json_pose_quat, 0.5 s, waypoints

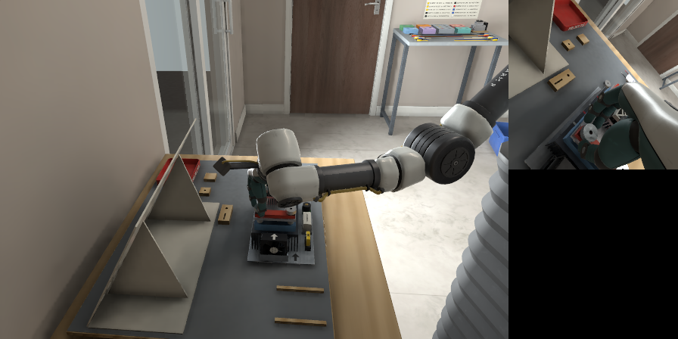R 574 -273 953, 0 0 -100, 1 -100 0, 23, tips 16 28 124, 24 65 125, 7 66 125, -10 40 63, -22 40 57. Base. Camera 703 396 1466, -15 -84 -52, -98 19 -2
{"arm": {"position": [0.574, -0.273, 0.953], "rotation": [0.000, -1.000, -0.006, 0.000], "gripper": 0.023, "thumb": [0.016, 0.028, 0.124], "index": [0.024, 0.065, 0.125], "middle": [0.007, 0.066, 0.125], "ring": [-0.010, 0.040, 0.063], "little": [-0.022, 0.040, 0.057]}, "base": [0.000, 0.000, 0.000]}

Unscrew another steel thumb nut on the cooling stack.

{"arm": {"position": [0.574, -0.273, 0.952], "rotation": [0.001, -0.999, -0.038, 0.002], "gripper": 0.003, "thumb": [0.016, 0.037, 0.123], "index": [0.023, 0.061, 0.125], "middle": [0.006, 0.060, 0.124], "ring": [-0.010, 0.040, 0.066], "little": [-0.021, 0.040, 0.058]}}
